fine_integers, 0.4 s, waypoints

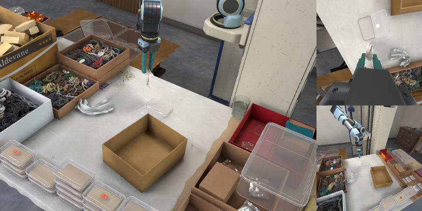R 600 -272 172, 0 -1 -100, 92 -39 0, 22. Camera 1541 293 896, -68 -36 -64, -52 85 8
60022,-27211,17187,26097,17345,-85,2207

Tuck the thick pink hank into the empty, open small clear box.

61634,-17524,14114,22704,21614,-28,1289
